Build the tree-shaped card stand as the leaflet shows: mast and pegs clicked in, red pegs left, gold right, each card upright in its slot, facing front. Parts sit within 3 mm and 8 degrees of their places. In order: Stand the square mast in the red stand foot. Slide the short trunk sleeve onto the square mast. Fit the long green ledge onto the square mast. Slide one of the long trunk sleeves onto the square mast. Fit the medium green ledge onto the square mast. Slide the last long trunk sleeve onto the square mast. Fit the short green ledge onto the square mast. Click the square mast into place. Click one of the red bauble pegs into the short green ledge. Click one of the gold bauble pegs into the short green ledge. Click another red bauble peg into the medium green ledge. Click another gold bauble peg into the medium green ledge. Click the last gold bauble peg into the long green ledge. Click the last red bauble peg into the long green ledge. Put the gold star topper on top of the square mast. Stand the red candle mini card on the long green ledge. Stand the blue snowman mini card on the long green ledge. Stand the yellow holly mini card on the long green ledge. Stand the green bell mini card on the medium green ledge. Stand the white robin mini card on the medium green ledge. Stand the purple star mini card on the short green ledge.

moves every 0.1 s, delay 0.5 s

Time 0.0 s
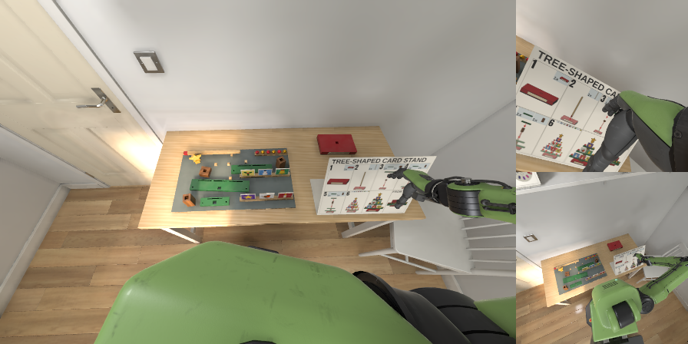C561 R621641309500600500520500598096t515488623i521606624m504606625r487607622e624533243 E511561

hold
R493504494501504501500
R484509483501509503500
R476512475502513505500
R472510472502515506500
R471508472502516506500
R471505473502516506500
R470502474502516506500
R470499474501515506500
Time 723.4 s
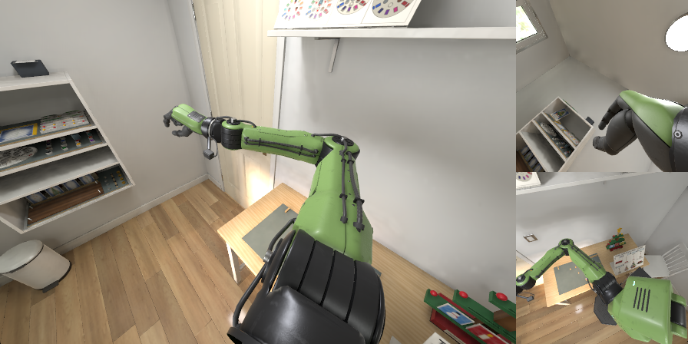C539 R429559377425552540447416511007t515532624i516562625m506544574r490541566e551563342 E440539

R500503500e499504499
R500504499
hold
R500499500
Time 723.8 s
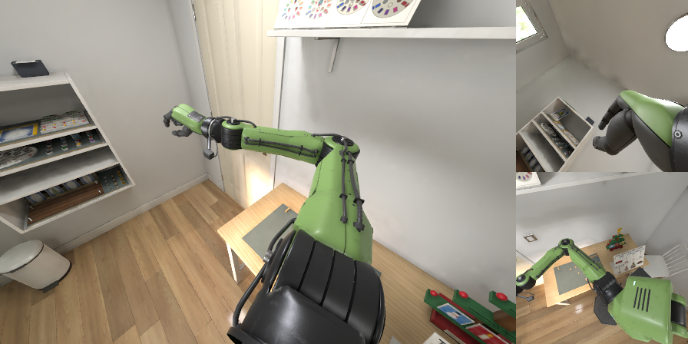C539 R429559377424552540448415511007t515532624i516562625m506544574r490541566e550563342 E440539

hold
hold
R502516505504503495500t500495500i500504500
R504533508508506490500t499487500i499513500
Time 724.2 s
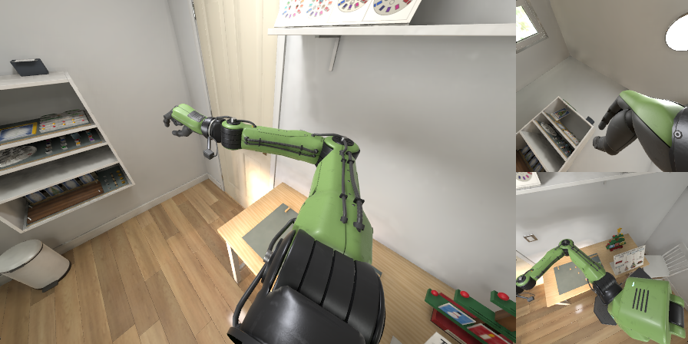C539 R429559377424552540448415511007t515532624i516562625m506544574r490541566e550563342 E440539

R505543505509506487500t500479500i500521500
R506547498509504485500t500475500i500525500
R507549491509503484500t500481500i500518500
R508548486509501483500
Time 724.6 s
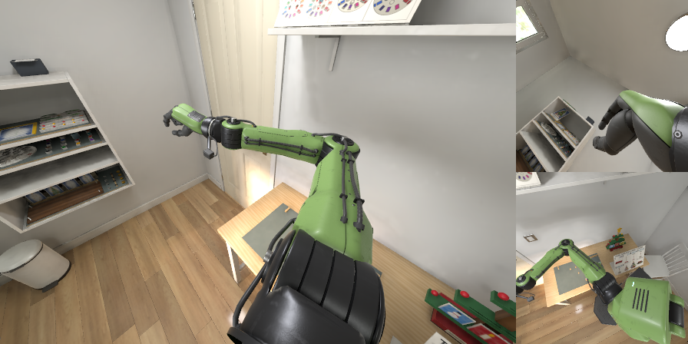C539 R430561378427553543445417510008t515531624i516563625m506544574r490541566e550563342 E440539

R510546481508500483500
R512546478508499483500i500501500
R514545476507497482500
R516543475507496482500
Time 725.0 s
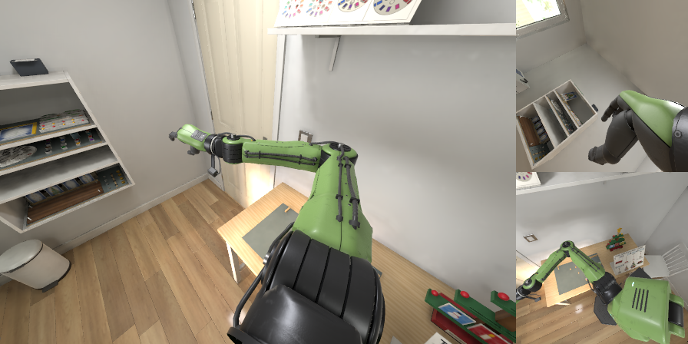C539 R433582378442560555430429503046t515505625i515589625m506544574r490541566e551569341 E440539

R518541472507496483500
R520540470506495483500
R522538469505494483500
R524536469505494483500
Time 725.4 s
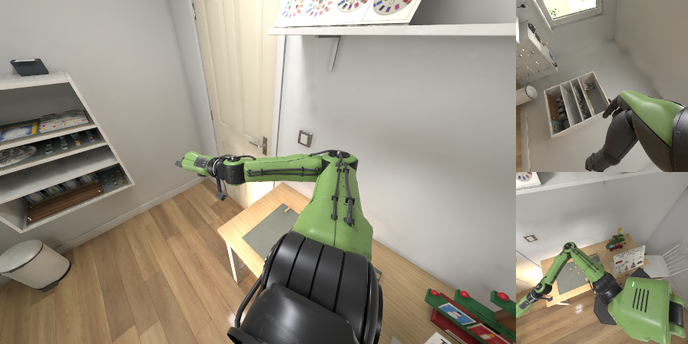C539 R439602370457565562414449494052t515501624i515592625m506544574r490541566e553572339 E440539

R526533468505494483500
R528531467504493483500
R530529467504493483500
R532527468504493483500
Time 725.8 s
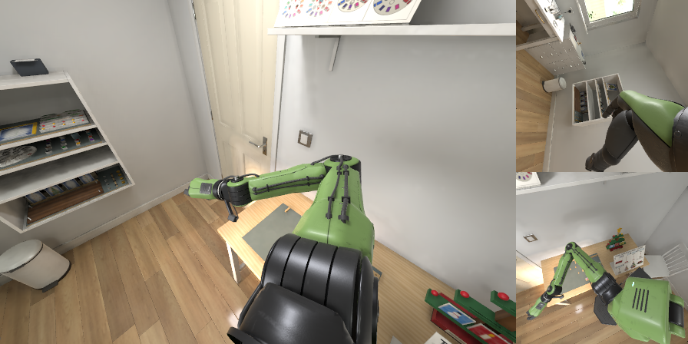C539 R447620357469568566405474483052t515501624i515592625m506544574r490541566e557575337 E440539

R534526475503494482500
R537527482503495482500
R538527489504496482500
R540526493504497482500
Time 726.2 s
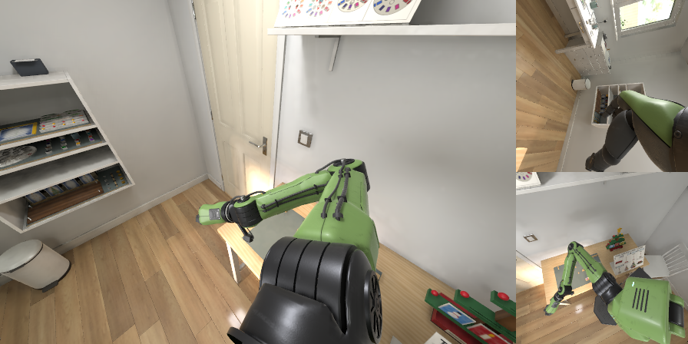C539 R460633343479569569404499472052t515501624i515592625m506544574r490541566e561576334 E440539

R541524494504497482500
R543522493504497481500
R544519492503497481500
R544517492503496482500
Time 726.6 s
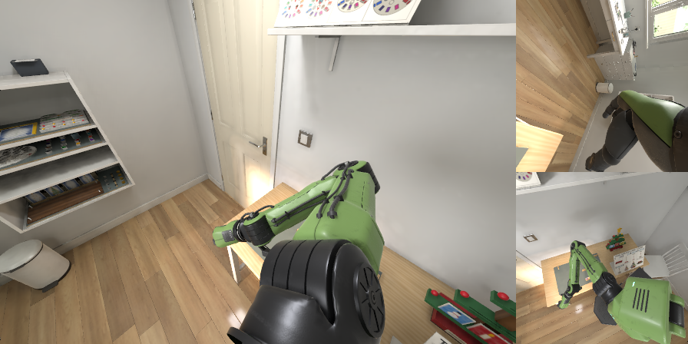C539 R476645335492569572410526465052t515501624i515592625m506544574r490541566e565576332 E440539

R543515492502496482500e508496494
R543512492502496482500e504494500
R538507496504495482500e503495499
R531502500505495484500e506499495
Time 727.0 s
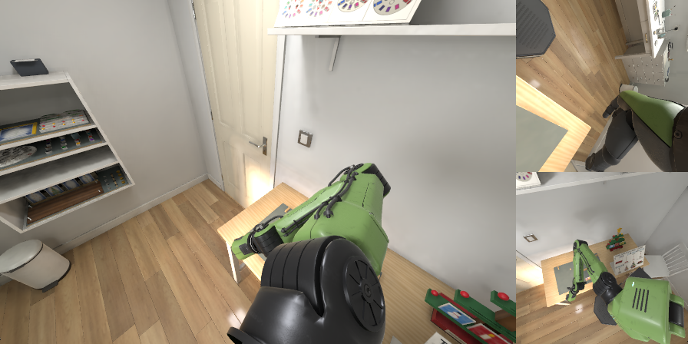C539 R494654332507564576422551463052t515501624i515592625m506544574r490541566e568575329 E440539

R519501500503497490500e504500497
hold
hold
R500499500
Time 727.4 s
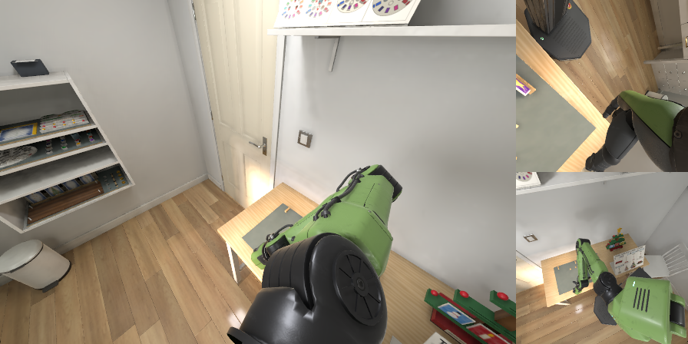C539 R512660330517557580441571461052t515501624i515592625m506544574r490541566e572575325 E440539

hold
hold
hold
hold
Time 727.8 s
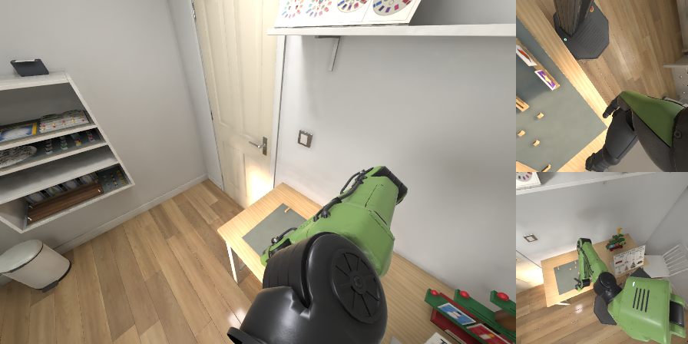C539 R517660330520554582449577462052t515501624i515592625m506544574r490541566e573575325 E440539

hold
hold
hold
R510498503503497493500
R519497505506494486500
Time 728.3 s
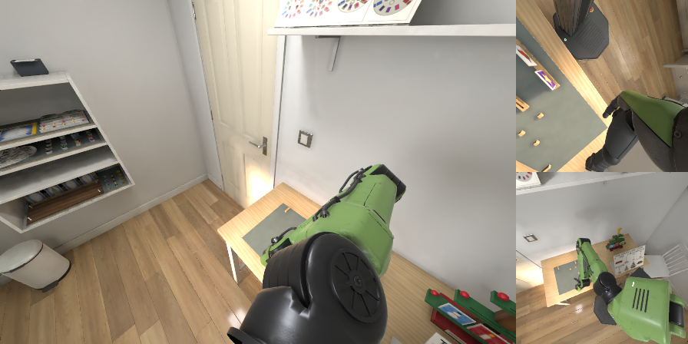C539 R517660330520554582449577462052t515501624i515592625m506544574r490541566e573574325 E440539

R523496504506493483500
R523496501505493483500
R523497498503493483500
R522498496501493483500
R521499492499492483500
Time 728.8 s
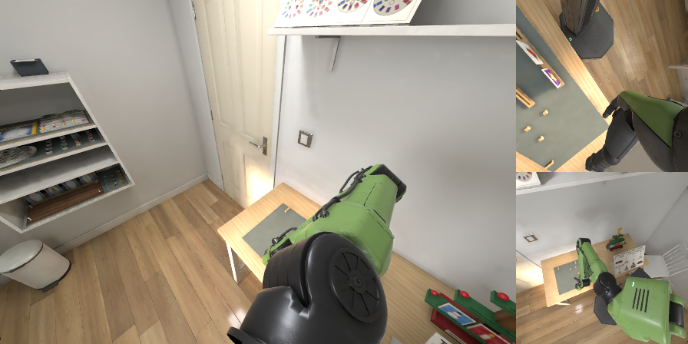C539 R521659331521548585459583463052t515501624i515592625m506544574r490541566e575575323 E440539

R521502490497492483500
R526508495497494483500
R532513501498497482500
R537516504498498482500
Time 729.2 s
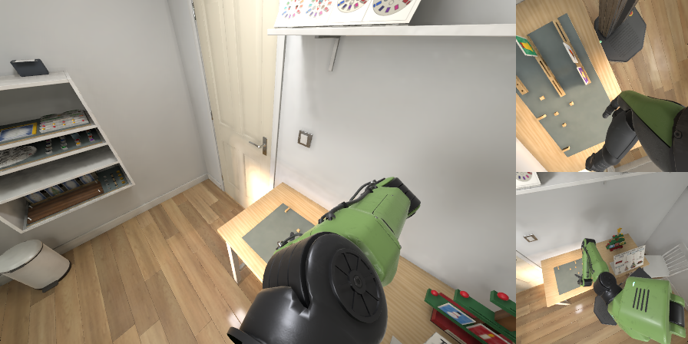C539 R531657331522539589485592464052t515501624i515592625m506544574r490541566e579579316 E440539

R539517504497499482500
R541517502496499481500
R541516499495499482500
R542516497494499483500
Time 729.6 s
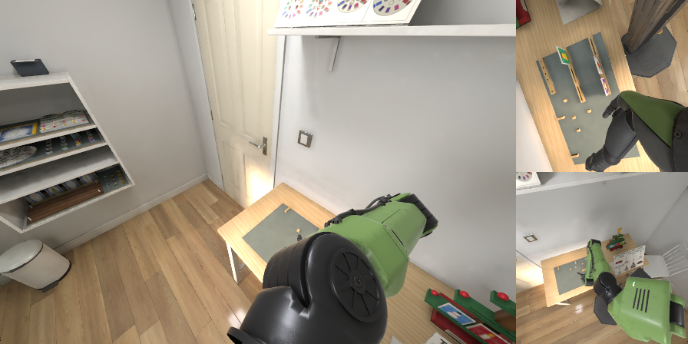C539 R542660329524536590513591460052t515501624i515592625m506544574r490541566e584584307 E440539

R543515495493500483500
R542514493492500483500
R541513491491500483500
R539515490490500484500
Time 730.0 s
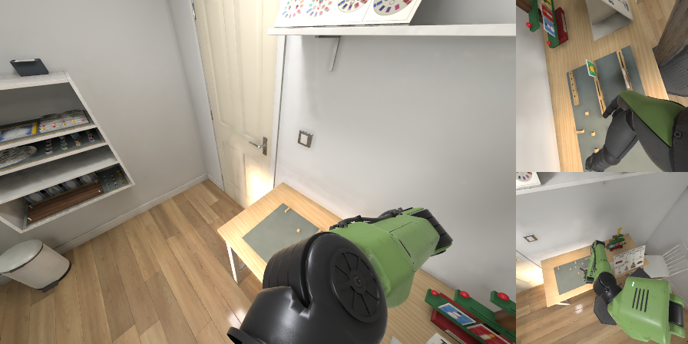C539 R560667330532534589538581456052t515501624i515592625m506544574r490541566e587586299 E440539

R534517490489500485500
R525522492487500487500
R517527493486501488500
R513526489485501489500
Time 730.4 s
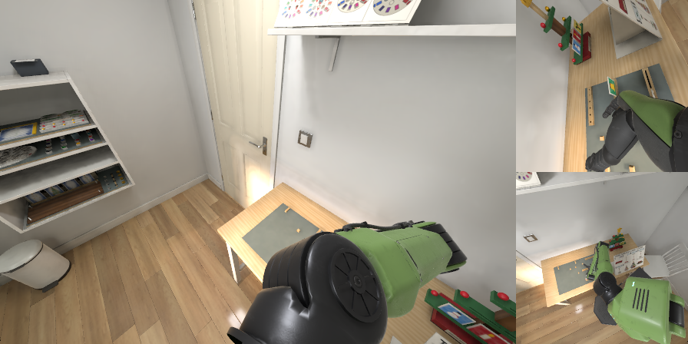C539 R579673327540535585557563447052t515501624i515592625m506544574r490541566e589589292 E440539

R511522485484500491500
R512516481483499491500
R514511477483499491500
R516506475484499491500
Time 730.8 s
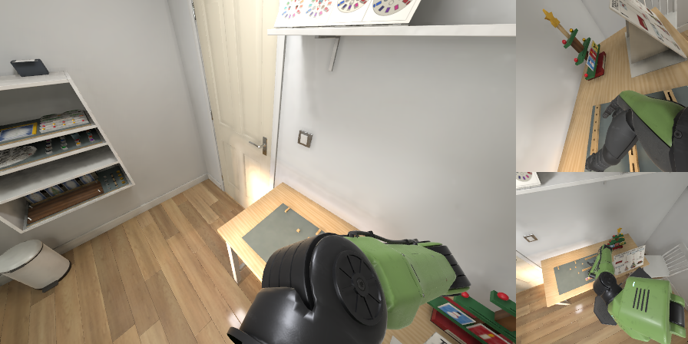C539 R591683324548541578567540438052t515501624i515592625m506544574r490541566e586598284 E440539

R516502475485499492500
R510500484490500495500
R504500494
R500500500500500500500
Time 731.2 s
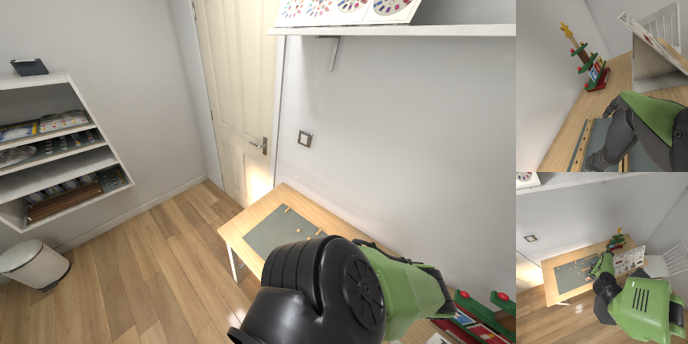C539 R597691316554552566572513432052t515501624i515592625m506544574r490541566e583606278 E440539

hold
R500502500
R502513499500502501500
R504524497500504502500
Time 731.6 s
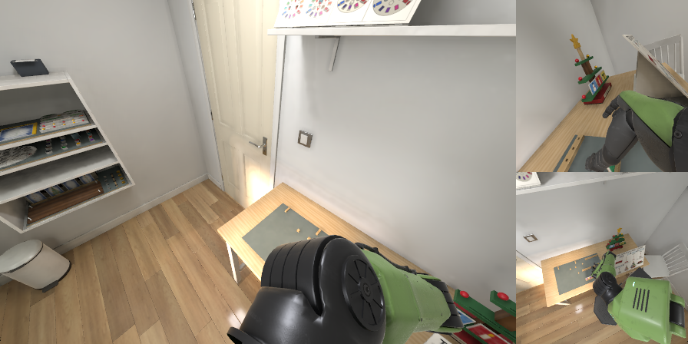C539 R602691309558557558572497431052t515501624i515592625m506544574r490541566e583607275 E440539

R503525498500503503500
R501521499499501503500
R500516499498501503500
R500513499
